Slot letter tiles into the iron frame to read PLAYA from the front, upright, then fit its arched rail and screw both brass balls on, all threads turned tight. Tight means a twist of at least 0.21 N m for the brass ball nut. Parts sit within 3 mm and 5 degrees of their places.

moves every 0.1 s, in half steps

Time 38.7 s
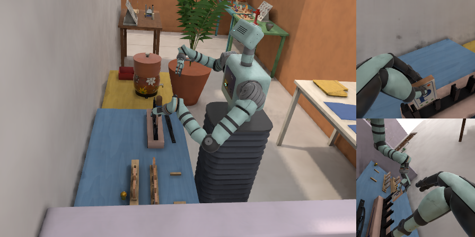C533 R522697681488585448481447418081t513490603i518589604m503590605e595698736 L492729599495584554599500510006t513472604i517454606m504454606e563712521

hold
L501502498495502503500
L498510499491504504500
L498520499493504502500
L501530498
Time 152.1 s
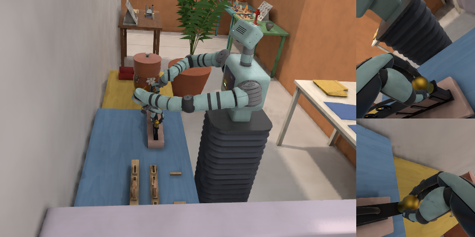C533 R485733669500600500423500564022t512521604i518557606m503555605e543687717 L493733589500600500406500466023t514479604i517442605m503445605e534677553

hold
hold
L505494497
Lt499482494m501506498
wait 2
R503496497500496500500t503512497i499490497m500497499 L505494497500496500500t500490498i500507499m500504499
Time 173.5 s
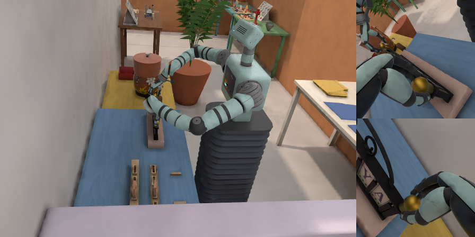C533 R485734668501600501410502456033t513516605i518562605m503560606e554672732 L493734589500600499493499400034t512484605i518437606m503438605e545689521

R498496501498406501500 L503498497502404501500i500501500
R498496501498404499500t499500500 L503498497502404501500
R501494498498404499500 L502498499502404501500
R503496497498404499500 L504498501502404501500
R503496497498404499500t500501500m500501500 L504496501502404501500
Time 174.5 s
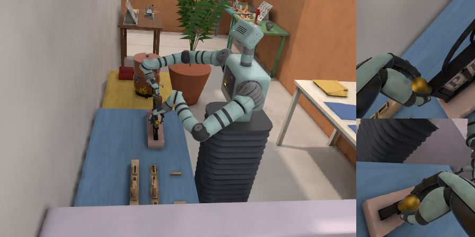C533 R485734669499600499566500425033t513517605i518562605m503562606e533678710 L493734589501600501598499520034t512484605i518438606m503438605e549699526

R503496497502406499500 L502496499498406501500
R503496497502412499500 L504496501498412501500
R504496499502432499500 L503496503498434501500e525546603
R504494499502454501500 L504496501496458501500e544550602
R502494499502476501500 L505498497496478501500
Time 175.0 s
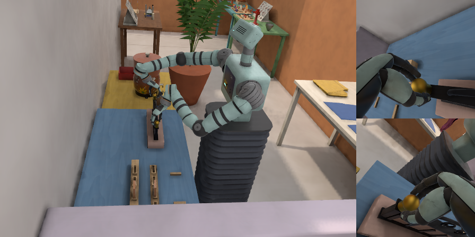C533 R484734668500600499599500487033t513517605i518562605m503562606e526676697 L493733589500600502562499579034t512484605i518438606m503438605e555713554

L507500498
hold
L503498497498500499500
hold
hold
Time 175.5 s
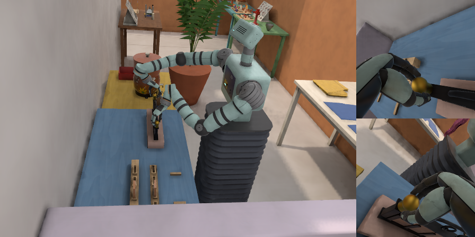C533 R484734668500600500599500490033t513517605i518562605m503562606e525676696 L493734588500600500559500581034t512484605i518438606m503438605e556714556

R504496499500502500500t500503500i500497500m500497500 L504496501500502500500t500497500i500504500m500503500e501502502
R504496499500506500500t500506500i500495500m500494500 L504496499500504500500t500494500i500506500m500505500e502502501
R502496499500508500500i500495500 L503496497500508500500i500506500m500505500e497498489
R503496497500514500500t500505500i500499500m500494500 L502496499500514500500t500495500i500501500m500505500e491494474
R503498497500534500500t500501499i500498499m500499499 L502498499502532501500t500499499i500504499m500501499
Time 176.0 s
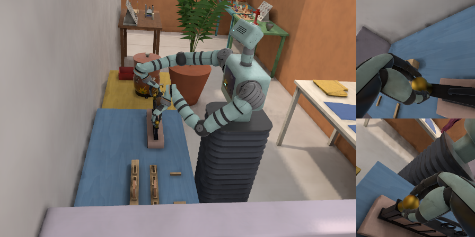C533 R485733668500600500599500483026t513520605i518559606m503557606e526676697 L493734589500600499564500577026t513480605i518441606m503441606e556714554

R502498499500554500500t501509497i499493498m501497498 L502498499502552501500t501492498i500509498m500503499
R502496499502572501500t502517495i499488497m501496498 L502496499500574500500t501484496i499513497m500505498
R504496499500586500500t503521494i499485496m501494498e534502557 L502496499501590498500t501479494i499515496m500507498
R504496499499594502500m500494498 L505496497501596498500
R502496501499596502500 L505496497502596499500m501507498
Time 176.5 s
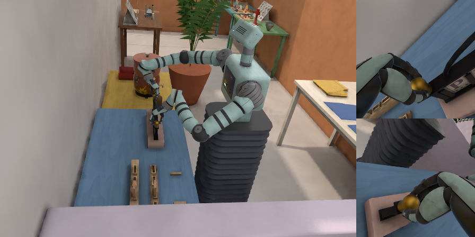C533 R485734668500600501563501422023t512521604i518557605m504556605e534677711 L493734589500600499599500515023t513478604i517443606m503443605e551702527

R504496501498596501500 L503496497502596499500t501479493i500515495
R504496499498594499500 L503496497502596499500
R502496499500594500500 L501496496502594499500
R502496499499596502500 L501496498502594499500
R504496499499596502500 L501496498502596499500
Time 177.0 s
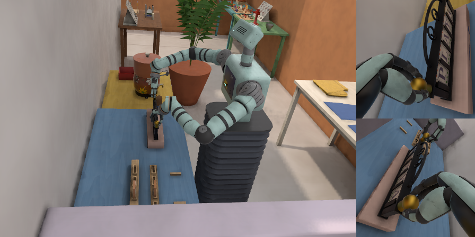C533 R484734669501600501475501403022t512521604i518558605m503555605e549675728 L493734589501600499572499431022t513478604i519444605m503443605e552692512

R504496499499594502500 L499496498502596501500e484484512
R504498499499592502500 L499496498502592501500
R505498497498592499500 L498496499502592499500
R503496497500592500500 L498496499502594499500
R503496497499594502500t506520494 L499496502500596500500
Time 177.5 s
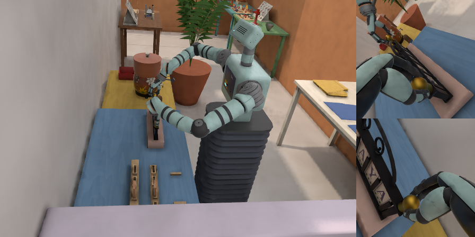C533 R485734669502600500409502459022t511522604i518558605m503556605e553670732 L493734588500600500490500400022t515478604i519444605m503443605e545689521

R503496497501596502500 L499496502500596500500
R501496496502596501500 L499496502501596498500
R501496496501594502500 L499496502500594500500t498479493i498513496
R501496496501590502500 L501494502500590500500
R501496496502568501500e457516454 L501494502500570500500
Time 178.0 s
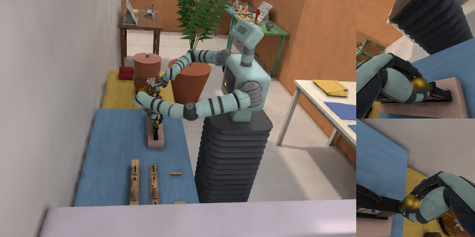C533 R485734669500600498411501546022t512522604i518558605m503556605e544680722 L493734588500600501416501446022t515478604i518443606m503443605e536681546

R501494496504544499500 L501494504500546500500
R501494496502524501500 L503494505498526501500t496480493i499515495
R499496498502508501500
L503494503500502500500
R501494498
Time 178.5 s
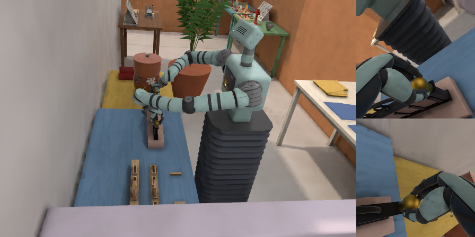C533 R485734669500600500423500564022t511522604i518558605m503556605e540681718 L493734588500600500406500466022t514478604i519443605m503443605e535679554

hold
R502498501500500500500 L502498499
hold
R501496498t506520493m500496499
hold
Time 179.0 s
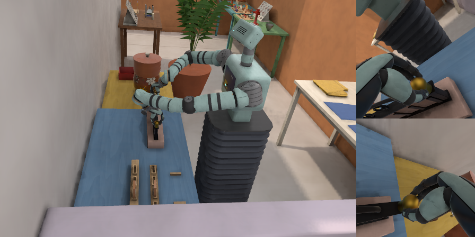C533 R485734669500600500423500564022t513522604i518558605m503556605e541681718 L493734588500600500406500466022t513478604i519443605m503442605e535679554

hold
hold
Le498490501
Rt504518494i499487496 Lt499482494i498513496
R501496498500498500500t502508499i500494499m500498500 L503496503500498500500t499492498i499506499m500503499
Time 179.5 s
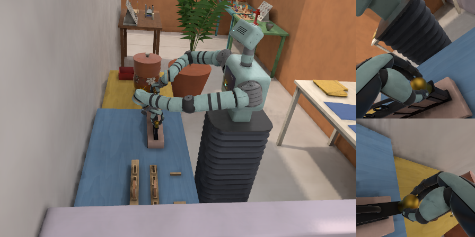C533 R485734669500600500423500564022t513522604i518558605m503556605e540681718 L493734588500600500406500466022t513478604i519444605m503442605e534678553

R499496498500492500500t500499500i501500500m500501500 L503494505500492500500t500501500i500499500m500499500
R499496498500474500500t500499500i500501500 L502496507500474500500
R501496498500452500500t500499500i500502500m500502500 L503496505502452501500t500501500i500499500m500498500
R502496499500430500500t501499500i500503500m500502500 L504498499502430501500t500501500i500499500m500497500
R502496499500414500500t500497500i500504500m500504500 L505498497500414500500t500503500i500497500m500496500
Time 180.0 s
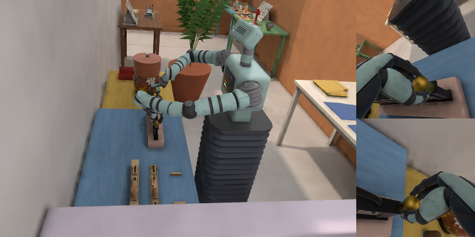C533 R484734669501600500406501533028t513518605i518560605m503558605e546679724 L493734589500600499424500435028t512481604i519441606m503440606e536681541

R504496499500406500500i500502500 L505496497500406500500t500503500i500496500
R504496499499402502500t500498499e534460535 L505496497502404501500
R502496499498404501500t500499500 L502498499504406501500
R502498501498406499500m500501500 L501498498502406501500i499500500
R499498502498408499500m501501500 L501498496502408501500
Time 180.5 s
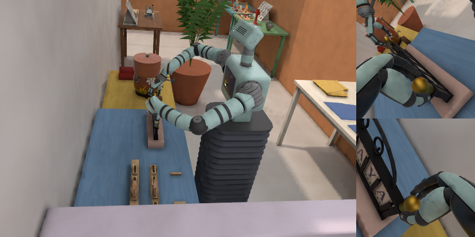C533 R485734668501600501416502446033t513516604i518562605m503561605e553669732 L493734589500600499505499400034t512484604i519437606m503437606e545685517

R498494501498410499500t500501500 L502498499502410501500m500501500
R498494499498408501500 L504498499502408501500e518500472
R501496498498406501500 L504498499501406502500t500499500
R503496497498404499500 L502496499499404502500
R503496497499404498500 L502498501500404500500
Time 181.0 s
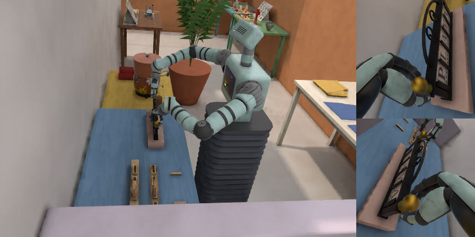C533 R485734669500600501490500401033t513516604i518562605m504562605e546674726 L493734589501600499581499441033t512484604i518437606m503438605e549686511

R503496497501404498500 L500498500499404502500
R503496497500402500500 L501496498499404502500
R503496497500402500500 L502496499498404501500
R503496497502404501500 L502498499498402501500
R503496497504404501500 L502496499498404501500
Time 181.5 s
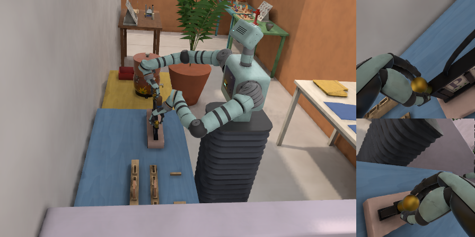C533 R485734668499600499573499432033t513516604i518562605m504562605e532677708 L493734589501600502595499530033t512483604i518437606m503438605e546694526

R502496499504406499500 L504496499496408501500e484518585
R502496499502424499500 L504496501496426501500e483498568
R503496497502454501500 L501494502498456501500
R503494497504474501500 L493482533502486507500e529560573
R504496499502480501500 L498488514501486504500e599638628
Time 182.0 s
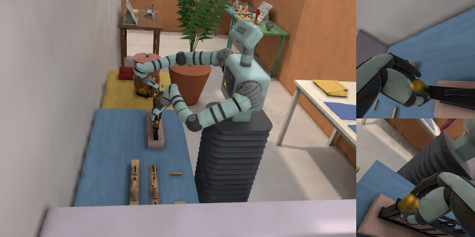C533 R484734668500600500599500484033t513516604i518562605m504562605e526676698 L491732592497600502566500575034t512483604i518437606m503435606e545701545

R504496501500488500500 L513508475495480495500e594608601
L519512476493488494500m500502499
hold
hold
hold
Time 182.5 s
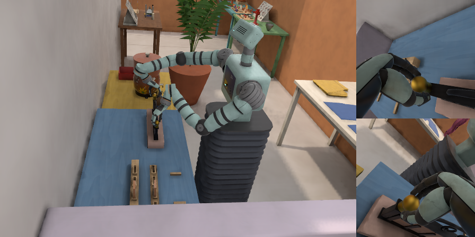C533 R485734668500600500599500490033t513516604i518562605m504562605e525676696 L493734589500600500559499581033t512483604i518437606m503438605e558715558

hold
R504496499502502501500t500505500i500494500m500495500 L502496499499502502500t500495500i499507499m500505500
R504496499502504501500 L504496499499504502500
R504496499500508500500i500494500m500495500 L503496497500508500500t500495500i500506500e497498489
R502496499500516500500t500504500i500500499m500495500 L502498499501516498500t500496500i500501500m500499500e492496477
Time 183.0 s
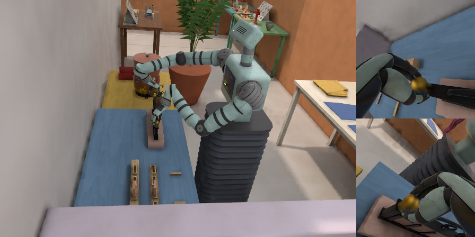C533 R485734668500600500599500486026t513520605i518559606m504558605e525676697 L493734589500600500562500579026t513480605i518441606m503441605e557715557

R502496499500532500500t500504499i500495499m500499499 L502498499500532500500t500496499i500503499m500501499
R502498499500552500500t501512497i499490497m500497498 L502498499500552500500t501489497i499508498m500504499
R502498499499574502500t502519494i499486496m500495497 L503498497501572498500t501482494i499513496m500508497
R502496499499588502500t503519494i499485496m500494498 L503496497502588499500t501481494i500513496e482452387
R502496499500594500500t503519494 L503496497502596499500t500481494i500513496m501508498
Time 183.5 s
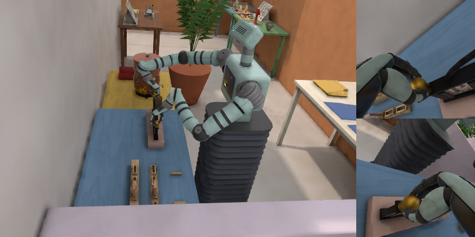C533 R485734668500600501576501435023t512522604i518558605m503557604e531677707 L493734589500600499594500534023t514478604i517443605m503442605e552707533

R502496499498596499500e547498567 L503496497502598499500
R502496499498596501500 L503496497502596499500
R502496499499596502500 L501496496502596499500
R502496499500594500500 L501496496502596499500
R502496499498594501500 L501496496502596501500
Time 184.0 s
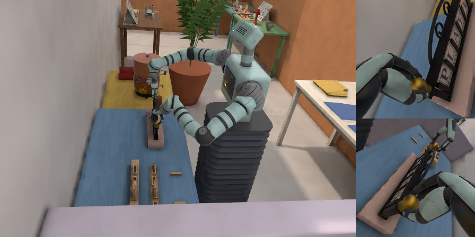C533 R485734669501600501494501400023t513521604i518557605m503556604e545675725 L494734589501600499583499445022t513478604i518444605m504442605e553696514

R502496499499596502500 L499496496502596501500
R502498499500596500500 L499496498502594499500e484482512
R502498499499592502500 L496496499502590499500
R503498497499586502500 L496496499502588499500
R503498497498588499500 L498496499502590501500
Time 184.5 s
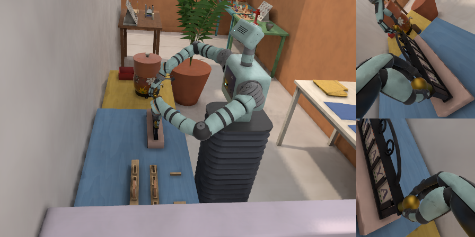C533 R485734669501600501419501442023t512521604i518557605m503556605e552667732 L493734588500600499510499400022t515478604i518444605m504443605e548691518

R502496499500594500500 L498496501502594501500
R501496498501596502500 L499496502500596500500
R501496498501596502500 L499496502500596500500t497480493i499511497m500505498
R501496498501594502500 L499496502500594500500
R501496498502590501500 L499496504500590500500
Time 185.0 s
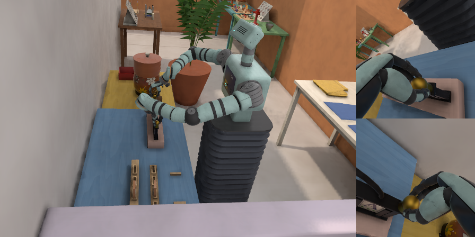C533 R485734669500600499404501529023t512521604i518557605m503556605e546676725 L493734588500600500428500431022t516478604i518443605m504443605e537684540

R501496498502572501500t505520494 L501494504498572499500
R501496498504548501500e466506465 L503494505498550499500
R501494498502526499500 L503496505500528500500t496481494i499513496m500507498
hold
R501496498502500501500
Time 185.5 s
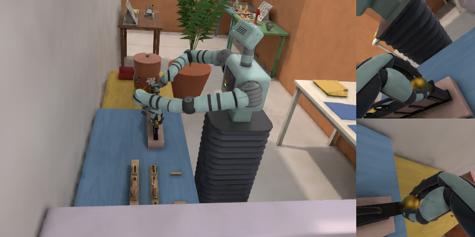C533 R485734668500600499423501564023t512521604i518557605m503556605e540678718 L493734588501600500406501465022t515477604i518443605m503442605e535679554

hold
hold
L502498501t495481494
hold
hold
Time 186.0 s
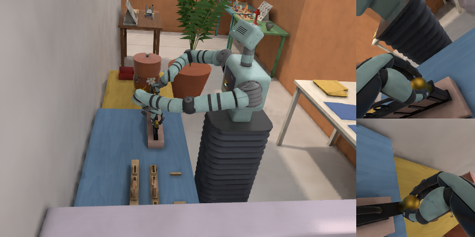C533 R485734669500600500423500564023t512521604i518557605m503556605e540679718 L493734588500600500406500465022t513477604i518443605m503442605e535679554

hold
Rt506519494i499487496 L503496503500500500500t497482494i499512497
R501496498500496500500t503509498i499494499m500498500 L503496505500496500500t498491498i500506499m500504499
R501496498500488500500t500499500i500501500m500501500 L502496507500490500500t501500500i500499500m500500501
R501496498501468498500 L502496507500470500500t500501500m500499500
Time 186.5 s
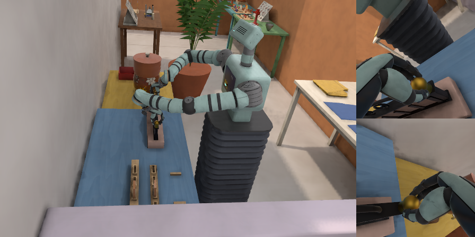C533 R485734668500600499421500561024t512520604i518558606m503557605e540678719 L493734588500600500408500462024t514479605i519442606m503441606e535680553

R502498499501446498500t500499500i500501500m500502500 L503498505500446500500t499501500i499498500m500498500
R502498501500424500500t500499500i500502500m500502500 L504498501501424502500t499501500i500499500m500497500
R504496501500410500500t500498500i500504500m500503500 L505496497501410502500t499502500i500497500m500496500
R504496499499404502500t499497500 L505496497502406501500t500502500m500498500
R504496499499402502500 L505498497502404499500t500502499i500499499
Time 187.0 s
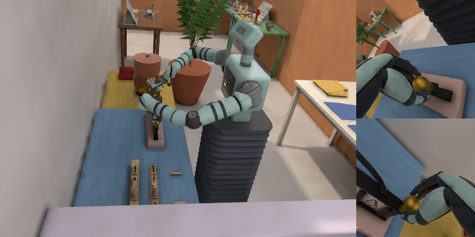C533 R485734668501600500400501493031t512517605i518562606m503560605e550673729 L493734589500600499457499410032t513482605i518438606m503438606e541688530

R502496499498404499500t500499500m500501500 L503498497502406501500
R502498501498408499500m500501500 L502498499502408501500
R499498502498410499500t501501500 L502498499502410501500
R498496501500412500500m500501500 L502498499502412501500i499500501
R499494498498410501500 L502498499502410501500t500500501
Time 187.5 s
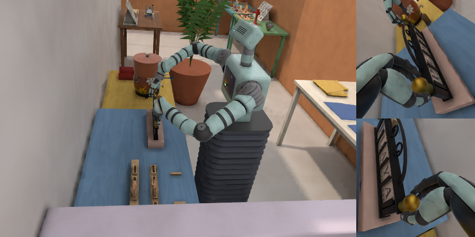C533 R485734669501600502443502418033t512516605i518562606m503561605e551667731 L493734589501600499543499410033t513483604i518438605m503438606e550691514

R501494496498406499500 L502498499501408502500
R503496497498404499500 L504498499499406502500
R503498497498404499500 L502498501500404500500
R502496499500404500500 L500498500499404502500
R502496499502404499500 L502496499499404502500
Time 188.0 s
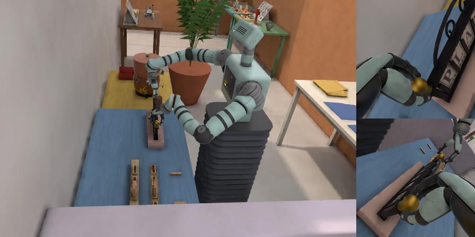C533 R484734669499600499530500405033t512516605i518562606m503562605e540676719 L493734589501600500598499478033t513483605i518438606m503438606e551697518

R503498497502402499500 L502496499498404501500
R503498497502402499500e443494422 L502498499498404499500
R502496499502406501500 L502498499498404499500
R502494499504408501500 L504496499496408501500e518554619
R504494499504424501500 L504496501496428501500
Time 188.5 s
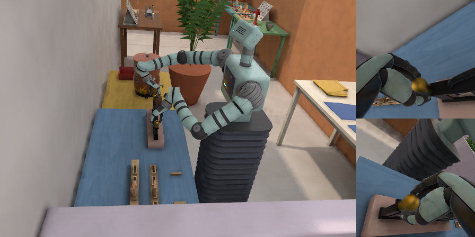C533 R484734668500600499594500465033t512516605i518562606m503562605e527675701 L493734589500600502577499564033t513483605i518438606m503438606e551709542

R504496499504448501500 L504498501496450501500e537540604
R502496499502472499500 L506500500496472499500
R503496497502490499500
hold
hold
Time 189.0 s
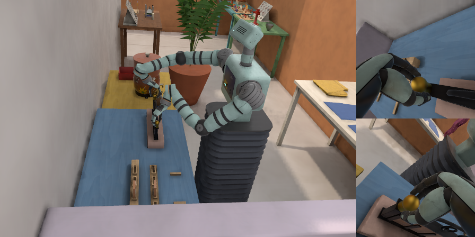C533 R485734668500600500599500490033t512516605i518562606m503562605e525675696 L493734589500600500559500581033t513483605i518438606m503438606e557715557

R502496499500502500500t500501500i500498500m500499500 L502496499500502500500t500498500i500502500m500502500e501500504
R502496499500504500500t500505500i500494500m500496500 L504496499500504500500t500494500i500506500m500506500e502502501
R504498499500508500500 L504496499500508500500e496500491
R504498499500516500500t500505500i500499500m500496500 L502498499500516500500t500494500m500506500e492496477
R502496499501534502500t501500500m500496500 L502498499500534500500t500496499i500505499m500502499
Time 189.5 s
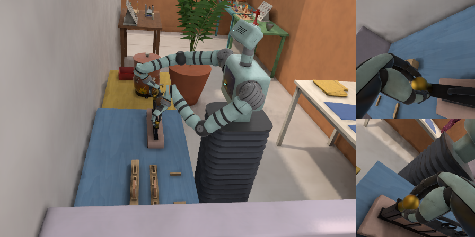C533 R485734668500600500599500483026t512520605i518559606m503558605e525675697 L493734589500600500564500577025t513480605i518441606m503442606e557715555

R502496499501552502500m500496500 L504498501500554500500t501489497i500509498m501504498
R502496499500572500500t501504499i500495499m501500500 L502498499501574498500t501481494i500514496m501507497
R502496501498590499500t501512497i499490498m501499499 L502496499501592498500t501479493i499515495m501508497
R502498501498594499500t501520494i499486496m500496498 L502496499502600499500t501479493i499515495m500508497
R502498501500596500500t503522494i499486496m500494498 L502496499502604499500
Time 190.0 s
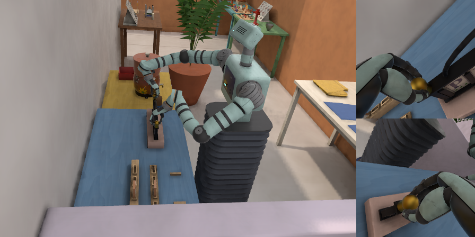C533 R484734668500600501563500422023t511521604i518558605m504556605e533676711 L493734589500600499599500513022t513478605i518444605m503443605e552704527

R504496501499596502500e555492570 L503496497502604499500
R504496499498596501500t504520494 L503496497502602499500
R502496499498596501500i499486496 L501496498502602501500
R502496499499596502500 L501496498502602501500
R504498499499596502500 L501496498502602499500
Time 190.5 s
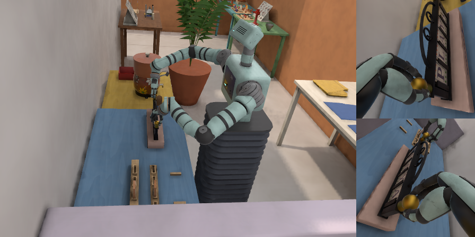C533 R484734669500600502475502403022t511522604i518558605m503555605e548672728 L493734589500600498565499424022t516478605i518444605m502444605e552693513

R504498499499596502500 L499496498502600499500
R504498499498592499500 L497496497502594499500t495480493i499512496
R503498497498588499500 L497496497502586499500
R504498495500588500500 L496496499502568501500t489482494m501507498
R504496495499588502500 L494494498502548501500
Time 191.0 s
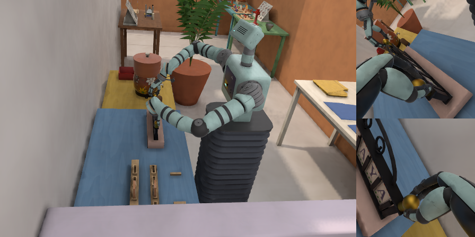C533 R485734669502600501409502458022t510522604i518558605m503556605e552667731 L494734589500600500488500401016t523474603i517446604m503445604e545689521

R501496496499572504500 L494494498500526500500t485484494
R499496496499550502500t506519494 L494494498500510500500t492484495i500511497m501506498
R499496496502526501500
R499496496502508501500
hold
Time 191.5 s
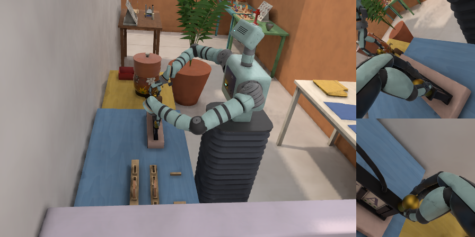C533 R485734669500600500400500497022t511522604i518558606m503556605e549671729 L494734589500600500476500403014t525472603i518447605m503445605e544689524

hold
R499496496500496500500t504512497i499491498m500497499 L494496500500496500500t496491497i500507498m500503499
R499496496500490500500t501502500i500498500m500499500 L494496500500490500500t499499500i500501500m500501500
R499496496500480500500t500499500i500501500m500501500 L496496499500478500500t499501500i500499500m500499500
R502496494500466500500t500499500i500502500m500502500 L496496499500466500500t499501500i499498500m500498500
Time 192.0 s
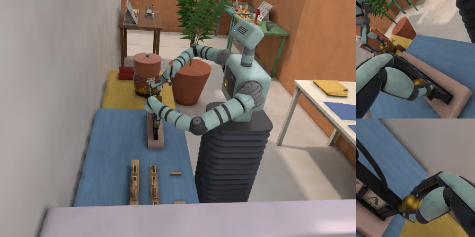C533 R485734669500600500401500488025t511520605i518559606m503556605e550671730 L494734589500600500485500401017t527474604i518445605m503444605e545689522

R504498495500446500500t500499500i500503500m500503500 L499496498500444500500t498501500i499498500m500497500
R502498499501430498500t500499500i500503500m500503500 L501498498500422500500t498501500i500498500m500497500
R504496499500422500500t500496500i500503500m500504500 L504496499500416500500t494507500i500494499m500494500e525506462
R504496501499422502500t501496500 L504496499502422501500t492508500i500494499m500496500
R502496501500424500500t501498500i500501500 L504496501502452501500t488507500i500495500m500497500
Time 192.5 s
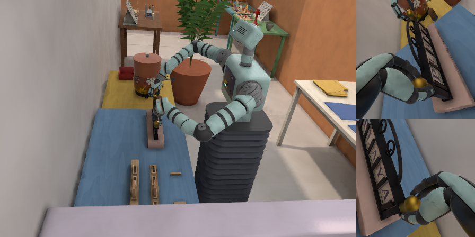C533 R485734668500600501428501431033t511516605i518563606m503561605e551665731 L493734589500600500550500414030t522481604i518439605m503439605e551690512

R500496500498428499500 L504498501502484501500t491503500i500498500
R499494498496454501500
R501496496498484501500 Li500501500
Rt501500500
hold
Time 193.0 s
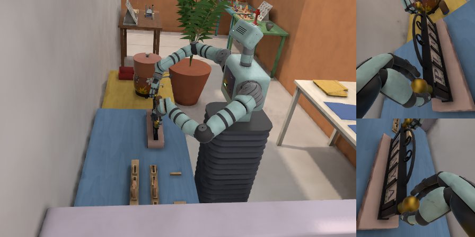C533 R485734668500600499456499410034t512516605i518563606m503562605e550667730 L493734589500600501556500417034t513484604i518437605m503438605e551691512

hold
hold
Re499510498
Re506530500
R502498499502500499500e513550499
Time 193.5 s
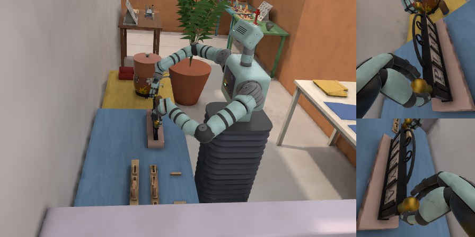C533 R485734668500600499456500410034t513516605i518563606m503562605e550670730 L493734589500600501556500417034t513484604i518438605m503438605e551691512

Re514558496 L502496499
Re514558494
Re515562490
Re515568483
R502496501e512560480
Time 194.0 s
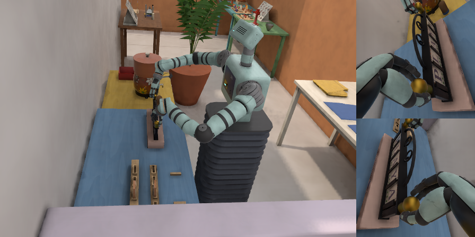C533 R485734668501600500456500410034t513516605i518563606m503562605e555687728 L493734589500600501556500417034t513484604i518438605m503438605e551691512

Re506534487
hold
hold
R503496497499504502500t500503500i500496500m500497500
R503496497499510502500t500506500i500494500m500495500
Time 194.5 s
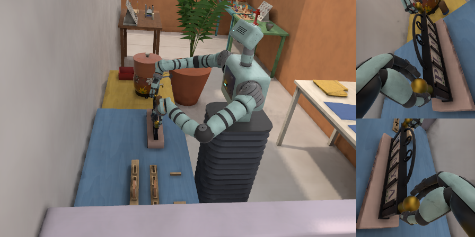C533 R485734668500600500455500411033t513516605i518562606m503562605e556691727 L493734589500600501556500417034t513484604i518438605m503438605e551691512

R502498499500516500500i500493500
R502498499500524500500t500502500i500493500m500495500
R503496497500534500500t500499500i500498500m500495500
R502496499500542500500t500502499i500497499m501500500
R502498499500546500500t502515497i499491497m501497499
